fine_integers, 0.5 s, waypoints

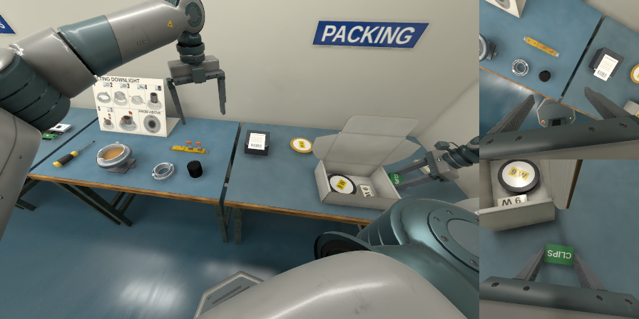R 203 -848 818, 30 22 -93, 58 -81 0, 69. L 616 -137 1103, 0 0 -100, 0 -100 0, 128. Base. Camera 125 -39 1410, 61 -29 -74, -43 -90 0
20349,-84799,81792,-28266,-9090,-5524,6918,61567,-13723,110309,-31404,1,35,12800,0,0,0

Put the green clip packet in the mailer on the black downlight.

20230,-84660,83654,-28263,-9090,-5507,6672,61635,-13680,110290,-31411,4,41,12800,-17,25,1
